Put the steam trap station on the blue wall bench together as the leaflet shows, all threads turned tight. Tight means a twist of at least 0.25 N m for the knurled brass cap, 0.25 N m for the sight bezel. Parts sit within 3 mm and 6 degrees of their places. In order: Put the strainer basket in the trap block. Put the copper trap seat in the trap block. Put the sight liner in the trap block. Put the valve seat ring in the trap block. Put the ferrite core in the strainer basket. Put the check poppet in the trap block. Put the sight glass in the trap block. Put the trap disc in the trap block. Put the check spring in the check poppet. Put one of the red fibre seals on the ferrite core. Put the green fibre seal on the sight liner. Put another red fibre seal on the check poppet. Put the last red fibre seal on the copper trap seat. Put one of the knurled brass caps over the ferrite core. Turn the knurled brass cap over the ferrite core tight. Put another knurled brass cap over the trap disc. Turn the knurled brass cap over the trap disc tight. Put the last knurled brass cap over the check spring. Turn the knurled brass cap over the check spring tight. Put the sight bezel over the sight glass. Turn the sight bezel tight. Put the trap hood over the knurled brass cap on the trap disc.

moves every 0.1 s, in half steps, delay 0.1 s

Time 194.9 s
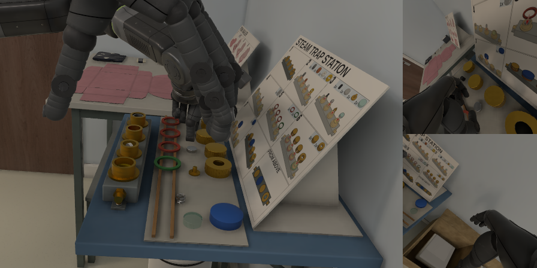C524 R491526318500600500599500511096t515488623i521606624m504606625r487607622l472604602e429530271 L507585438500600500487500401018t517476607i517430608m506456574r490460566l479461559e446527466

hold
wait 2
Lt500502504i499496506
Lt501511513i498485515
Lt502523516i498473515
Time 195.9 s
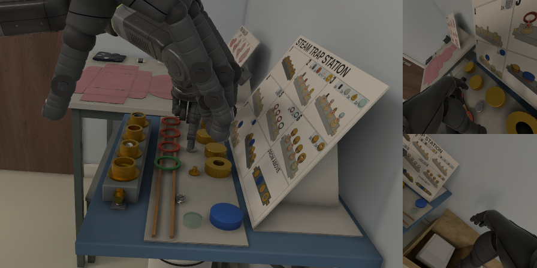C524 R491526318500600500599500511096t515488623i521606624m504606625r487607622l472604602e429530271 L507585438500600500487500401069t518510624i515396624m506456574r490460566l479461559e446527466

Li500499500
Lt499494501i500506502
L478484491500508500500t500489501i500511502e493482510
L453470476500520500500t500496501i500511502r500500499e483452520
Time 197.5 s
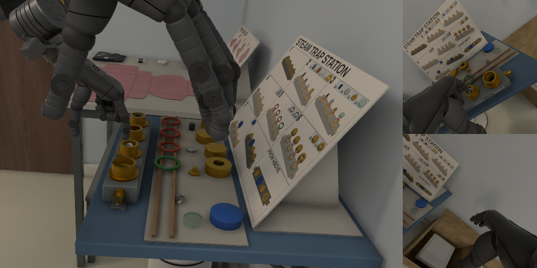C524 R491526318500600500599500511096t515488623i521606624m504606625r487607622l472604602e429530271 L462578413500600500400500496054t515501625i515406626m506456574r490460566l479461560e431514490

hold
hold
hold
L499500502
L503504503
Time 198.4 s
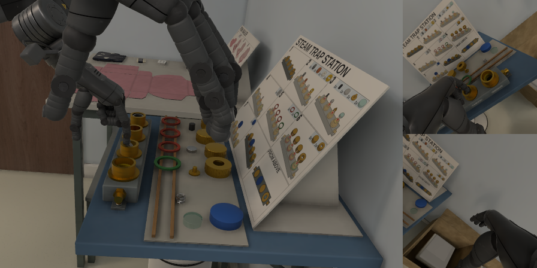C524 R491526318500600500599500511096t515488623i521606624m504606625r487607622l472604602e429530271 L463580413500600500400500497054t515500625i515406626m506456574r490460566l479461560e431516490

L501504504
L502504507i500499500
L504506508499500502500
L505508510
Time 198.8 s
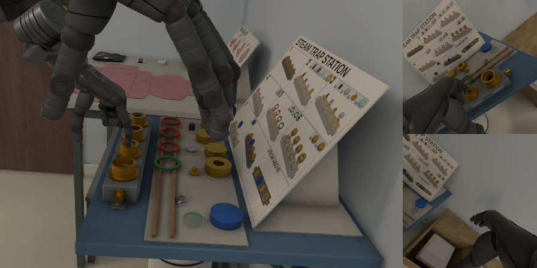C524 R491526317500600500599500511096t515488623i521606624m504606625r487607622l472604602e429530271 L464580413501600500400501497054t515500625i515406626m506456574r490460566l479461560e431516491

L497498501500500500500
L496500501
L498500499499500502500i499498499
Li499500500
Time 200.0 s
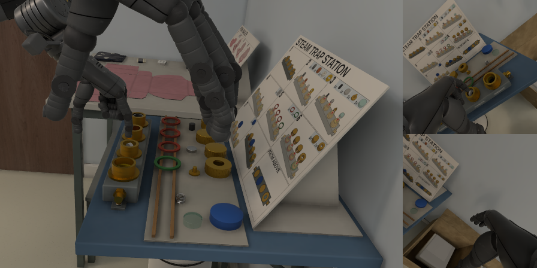C524 R491526318500600500599500511096t515488623i521606624m504606625r487607622l472604602e429530271 L463572413500600500400500497054t515500625i515406625m506456574r490460566l479461560e429513491

hold
hold
hold
hold
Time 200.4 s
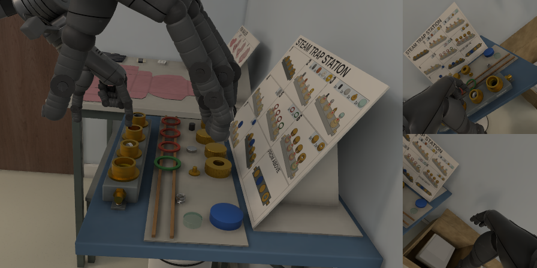C524 R491526318500600500599500511096t515488623i521606624m504606625r487607622l472604602e429530271 L463570413499600500400499497054t515500625i515406625m506456574r490460566l479461560e429512491

L497504495500484500500
L495512490502468501500
L495518484502460501500e532486441
L499520483500458500500e530490440
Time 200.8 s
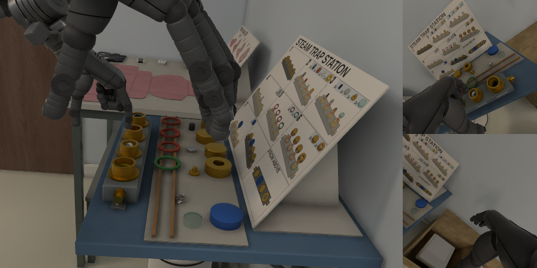C524 R491526318500600500599500511096t515488623i521606624m504606625r487607622l472604602e429530271 L463572411499600500402499480054t515500625i515406625m506456574r490460566l479461560e433510484

L500520485501458498500e529496442
L502522488500460500500e527502443
L502518488500460500500
L502518486500460500500
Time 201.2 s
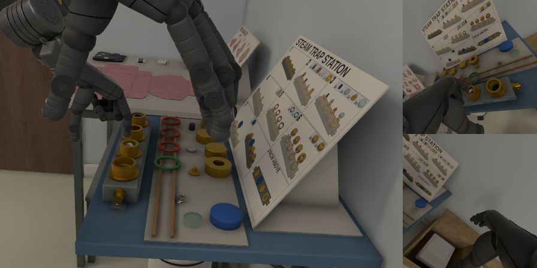C524 R491526318500600500599500511096t515488623i521606624m504606625r487607622l472604602e429530271 L464577408499600500412499453054t515500625i515406625m506456574r490460566l479461560e438510473

L504514487501462498500
L503510490500468500500
L501504496500480500500
hold
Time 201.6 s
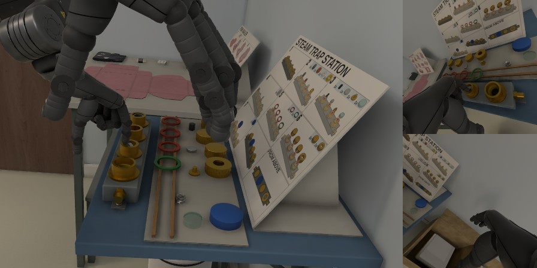C524 R491526317500600500599500511096t515488623i521606624m504606625r487607622l472604602e429530271 L465579406499600500424499435054t515500625i515406625m506456574r490460566l479461560e441512466

hold
hold
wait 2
L500500500
L500502500
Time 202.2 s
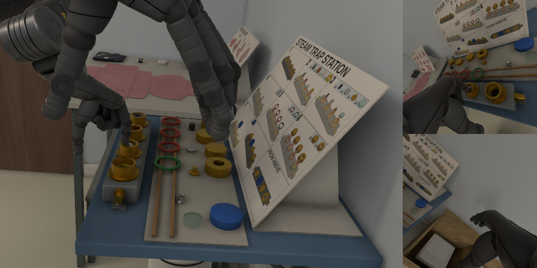C524 R491526318500600500599500511096t515488623i521606624m504606625r487607622l472604602e429530271 L465579406499600500424500435054t515500625i515406625m506456574r490460566l479461560e441512465

L499504502
L499502504
L501500504
L503498505
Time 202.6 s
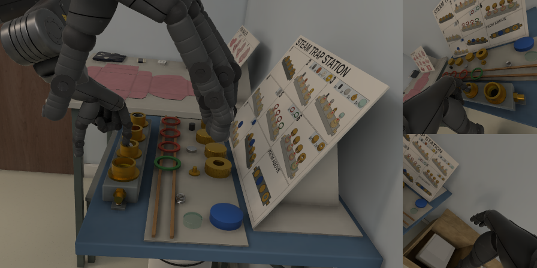C524 R491526318500600500599500511096t515488623i521606624m504606625r487607622l472604602e429530271 L465580406499600500424500435054t515500625i515406625m506456574r490460566l479461560e441512465

L503496505
L502496507
L502498507
L502500507
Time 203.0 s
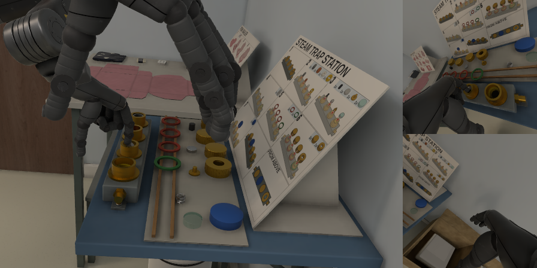C524 R491526318500600500599500511096t515488623i521606624m504606625r487607622l472604602e429530271 L466580406499600500424499435054t515500625i515406625m506456574r490460566l479461560e441512466

L503500505
L503500505
L501502504
L501504504
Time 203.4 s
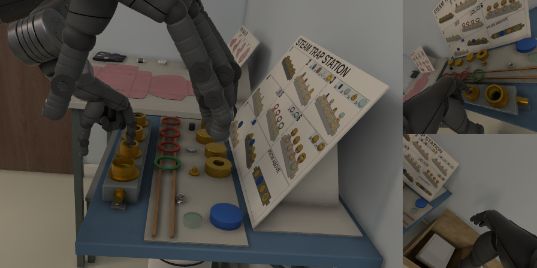C524 R491526318500600500599500511096t515488623i521606624m504606625r487607622l472604602e429530271 L467580407499600500424500435054t515500625i515406625m506456574r490460566l479461560e441513467

L499506504
L499506504
L497506501
L496506501
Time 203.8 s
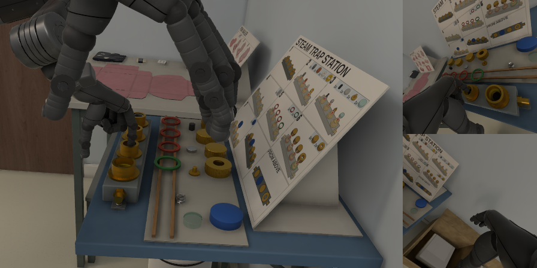C524 R491526318500600500599500511096t515488623i521606624m504606625r487607622l472604602e429530271 L467581408499600500424500435054t515500625i515406625m506456574r490460566l479461560e442514467

L496506499
L496504501
L497502501
hold
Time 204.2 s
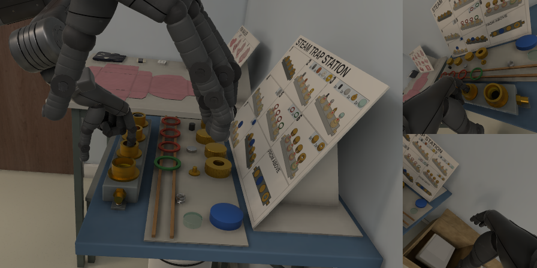C524 R491526318500600500599500511096t515488623i521606624m504606625r487607622l472604602e429530271 L467583407499600500424500435054t515500625i515406625m506456574r490460566l479461560e442514467

hold
hold
L496486499
L496472499
L496458499
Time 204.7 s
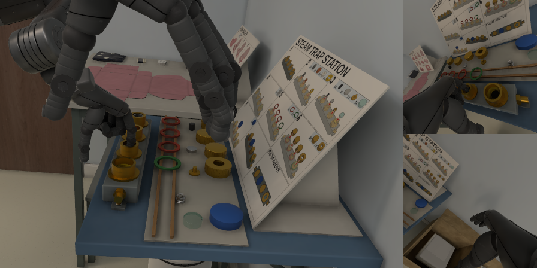C524 R491526318500600500599500511096t515488623i521606624m504606625r487607622l472604602e429530271 L467582407499600500424499435054t515500625i515406625m506456574r490460566l479461560e442513467

L497456503
L497468501
hold
L497498501
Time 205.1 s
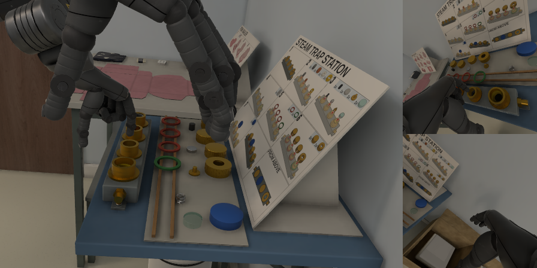C524 R491526318500600500599500511096t515488623i521606624m504606625r487607622l472604602e429530271 L467575407500600500424500435054t515500625i515406625m506456574r490460566l479461560e440510467

hold
hold
L515494530500504500500t500496500i500506500e489496526
L533490559500510500500t500490500i500511500e477494558
L547492582500520500500t500490500i500512500
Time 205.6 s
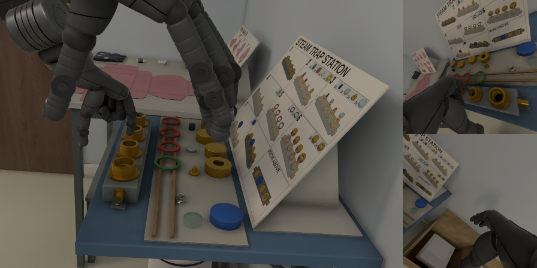C524 R491526317500600500599500511096t515488623i521606624m504606625r487607622l472604602e429530271 L469574410499600500423500436050t515498625i515410625m506456574r490460566l479461560e438510473

L551500588500530500500t500490500i500512500
L555508591500534500500t500491500i500512500
L555510589498536499500t500491500i500512500
L555510589499536497500t500491500i500505500
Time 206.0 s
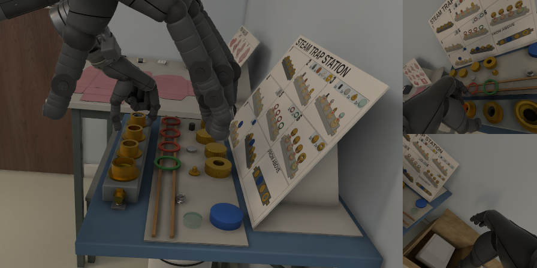C524 R491526318500600500599500511096t515488623i521606624m504606625r487607622l472604602e429530271 L480575427499600500412499453029t515485625i515426626m506456574r490460566l479461560e430515491

L553512589501534498500t500491500i500505500e449526574
L555512591501534498500t500498499i500506499m500500499r500500499l500500499
L555514589499534497500t500499500i500502500m500500501r500500501l500499500
L553516591498534499500t500498500i500501500m500500501r500500501l501500500
